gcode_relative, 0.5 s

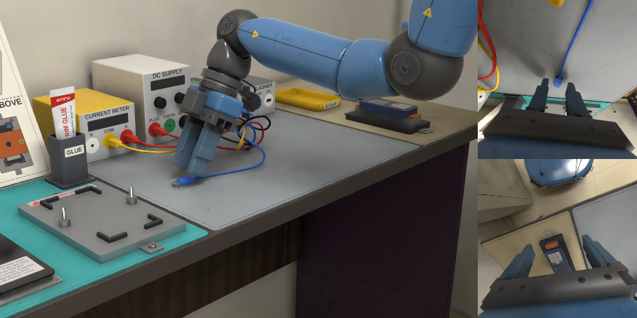R 453 -86 102, 0 0 -100, 0 100 0, 94. L 490 411 31, -1 45 -89, -100 -3 0, 35. Base. Camera -398 921 400, 78 -53 -33, -56 -83 0

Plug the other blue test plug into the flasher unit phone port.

T2 G91 G1 X0.5 Y0.2 Z-11.4
